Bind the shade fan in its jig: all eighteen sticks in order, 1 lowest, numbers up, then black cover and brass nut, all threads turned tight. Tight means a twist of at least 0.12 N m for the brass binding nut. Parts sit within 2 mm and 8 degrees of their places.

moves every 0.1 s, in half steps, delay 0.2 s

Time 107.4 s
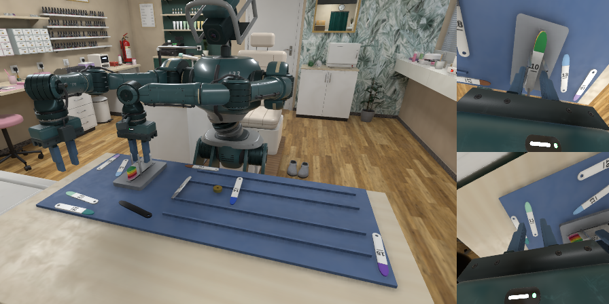C525 R387589408501600500541499591030e378543483 L426598436501600501404500528030e500544439

R524548482498500500500 L524436488500472500500
R514530490 L546436474500446500500
R506514496 L568454462500422500500
L578474457500408500500
L582486455502402500500
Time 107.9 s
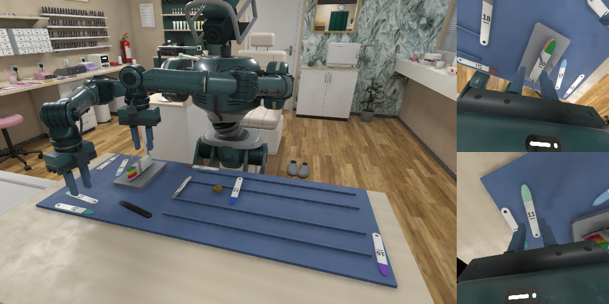C525 R394602402501600500541500591030e384549477 L433585433500600501400500502030e505537437

L584490455502400498500
L584492453500402498500
L582494455500402498500
L584496453500400500500
L584498453500400500500e578486489
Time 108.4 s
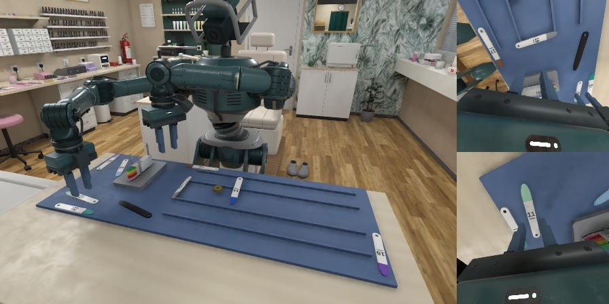C525 R394603402501600500541500591030e384550477 L454582421500600501435501424030e526534429

L584498453500402500500
L582498455500402498500
L582498455502402498500
L582500455500402500500
L584502453500402500500
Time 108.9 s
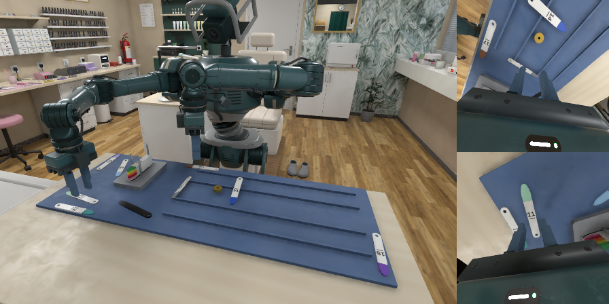C525 R394603402501600500541500591030e384549477 L476581410501600501519501402030e547531426

L584502453500402498500
L582502453500400498500
L582502455500402500500e556494516
L584504455500402500500
L584504453500402498500
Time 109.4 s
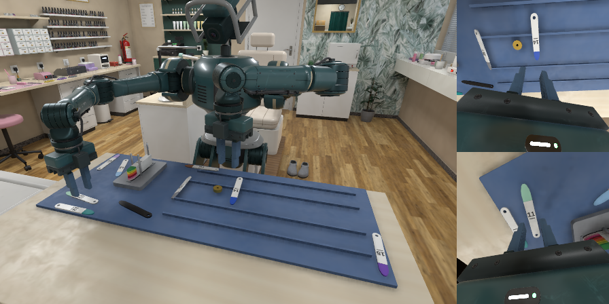C525 R394603402501600500541500591030e384549477 L500582397500600501592500462030e567531429

L584506453500400498500
L582506455500402500500
L582508455500402500500
L582508453500402498500
L584510453500402498500e526498514
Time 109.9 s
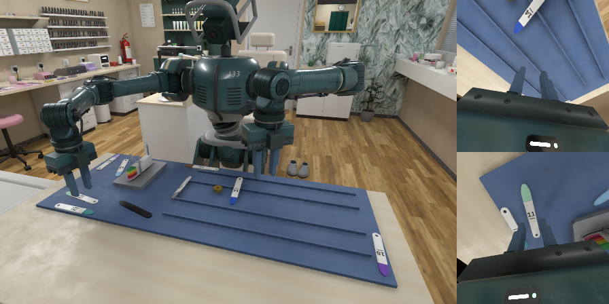C525 R394603402501600500541500591030e384549477 L520583387500600502591500541030e577532433

L584512455500402498500
L584512453498400500500
L582514453498402498500
L582516455500404498500
L582518455500404500500
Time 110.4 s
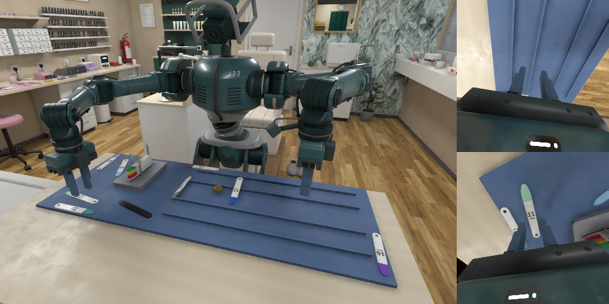C525 R394603402501600500541500591030e384549477 L542586375500600501525499597030e583533436

L582522455500402500500
L582526455500402498500
L580532455498404498500
L578538455498406498500
L566544462498420500500
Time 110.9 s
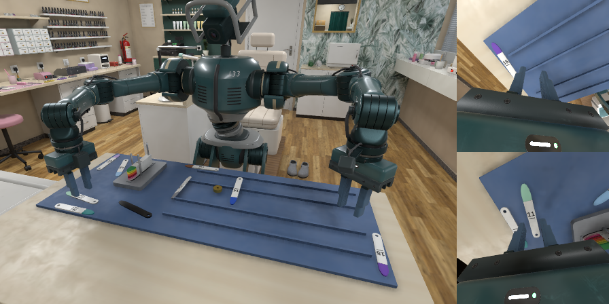C525 R394603402501600500541500591030e384549477 L566593362500600502434499575030e582538434

L552548470500436500500
L532544482500462500500
L514534492500482498500
L504518496
hold
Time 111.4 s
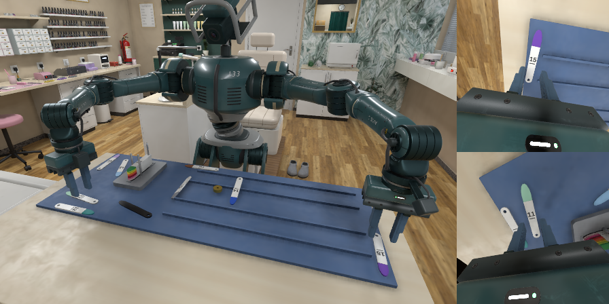C525 R394603402501600500541500591030e384549477 L578603356500600502406499535030e575544430

hold
hold
R500514500
R500528500498500500500
R500532500
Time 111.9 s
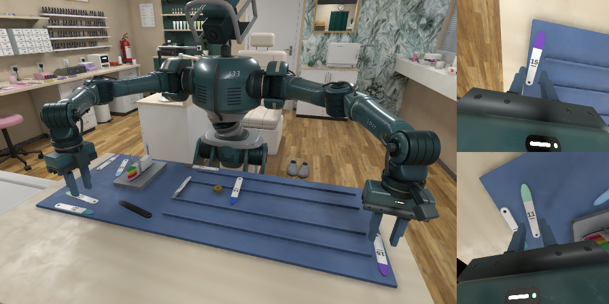C525 R394603402501600500541500591030e384549477 L578604356501600502406500534030e574545430

R500524500
R500514500
hold
R500502500
hold
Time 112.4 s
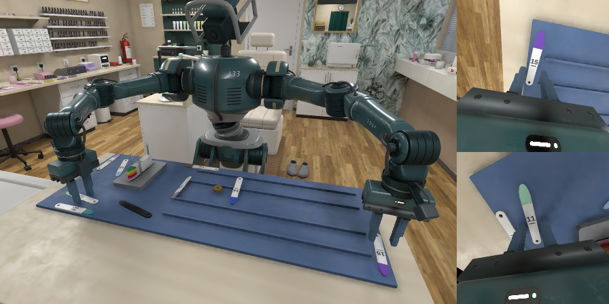C525 R394608402501600499541501591030e383552477 L578604356501600502406500535030e574545430

R500502500500500500470
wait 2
L500500500
R500498500
R500476500500498500500
R506450506500490500500
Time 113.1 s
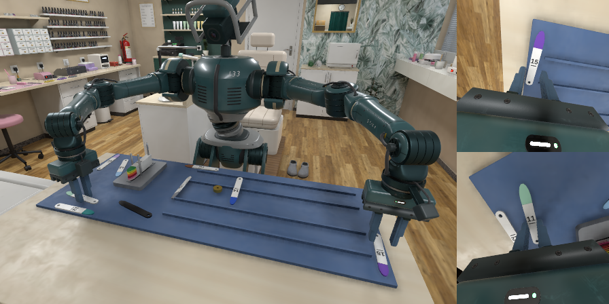C525 R394608402501600499541501591017e383552477 L578604356501600502406500535030e574545430

R524422524500464500500
R542412544500436500500
R554422560502416500500
R560440568502406500500
R562456570502402500500e478480528
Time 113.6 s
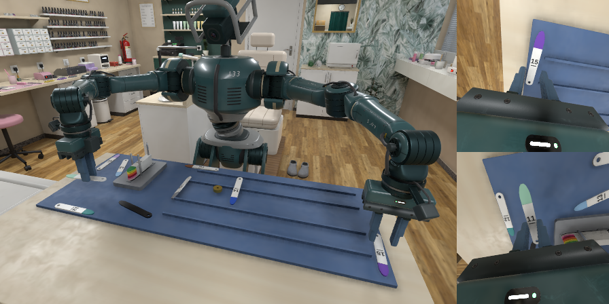C525 R402591411500600499501501600017e379544482 L578604356501600502406500535030e574545430

R564464572502398500500e480482528
R566474572502398498500e486488520
R564480570502402498500
R558488562502410500500
R546498552502426500500
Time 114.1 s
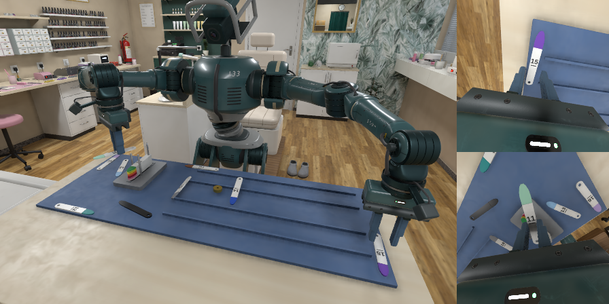C525 R417583427500600499428501569017e375541488 L578604356501600502406500535030e574545430

R532508534502452498500
R518514520500474498500
R506512508500488500500
R502506502500496500500
hold
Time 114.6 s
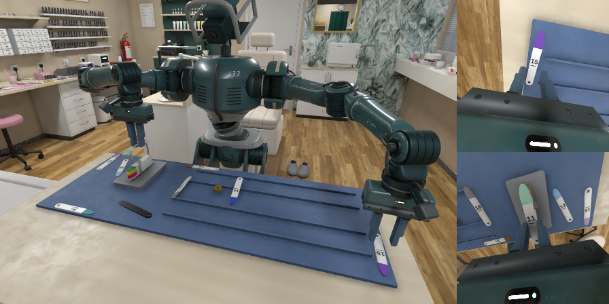C525 R426584438500600500404500528017e373542490 L578604356501600502406500535030e574545430

hold
R500502500
R500508500
R500514500
R500518500
R500524500
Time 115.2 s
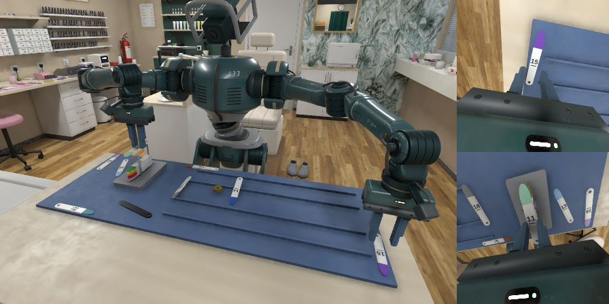C525 R426585437500600500404500528017e373543490 L578604356501600502406500535030e574545430

R500526502
R500516500
hold
R500500500
hold
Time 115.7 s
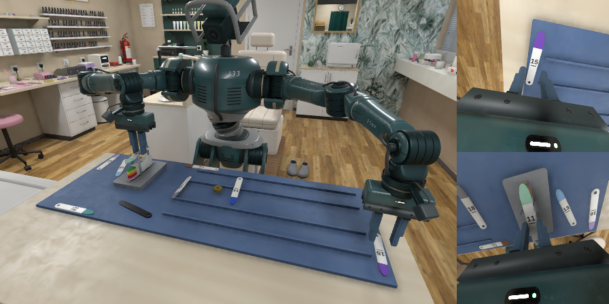C525 R426590437500600500404500528017e373545490 L578604356501600502406500535030e574545430

R500504500
R500524500
R500542500
R500534500
hold
hold
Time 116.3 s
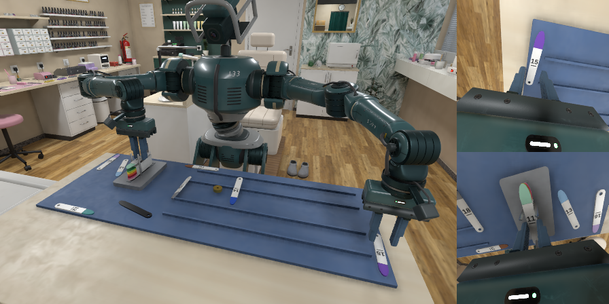C525 R426595437500600500404500528017e372547490 L578604356501600502406500535030e574545430

hold
R500500500500500500513
hold
hold
hold
R500486500
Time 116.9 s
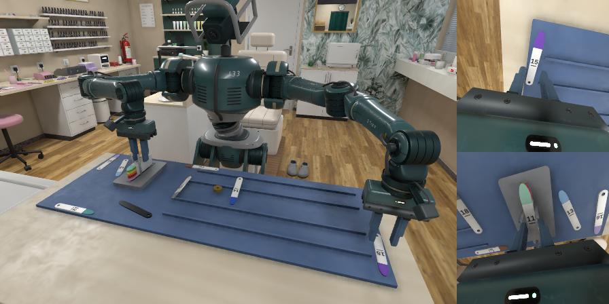C525 R426596437501600500404501528028e372548490 L578604356501600502406500535030e574545430

R500464500
R496444494500516500500
R490436486500542500500e506464496
R482444476500570500500e508466494
R476468468500590500500e506478496
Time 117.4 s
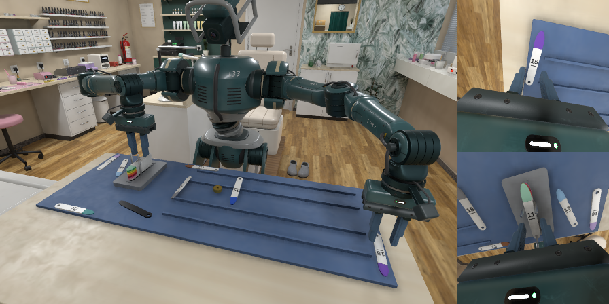C525 R425588437500600500406501535030e373543490 L578604356501600502406500535030e574545430

R474490466500600500500
R474500464500602500500
R474502464500604500500
R474504466500604500500
R474506466500604500500
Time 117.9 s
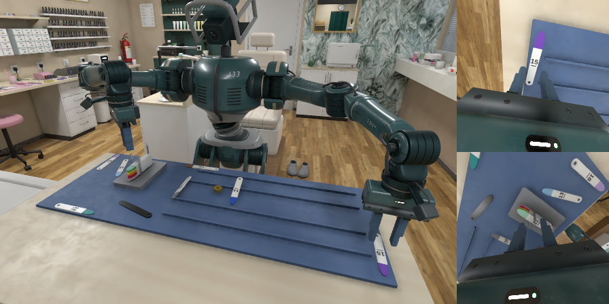C525 R420582429501600500455500589030e375540488 L578604356501600502406500535030e574546430

R474506466500604500500
R474508464500604500500e510494488
R474510464500604500500e510492490
R474510464500604500500
R474510466500604502500
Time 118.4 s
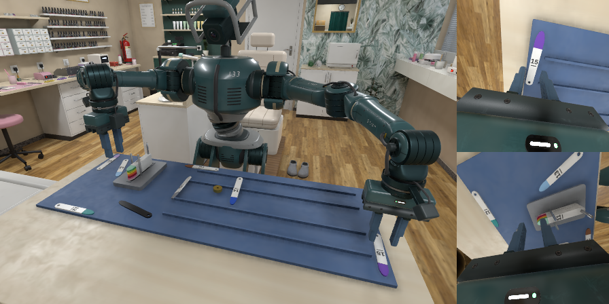C525 R413583420501600500547500589030e377540485 L578604356501600502406500535030e574545430

R474510466500604502500
R474514466500604500500
R472516464498604500500
R472516464498602500500
R474514466500602500500
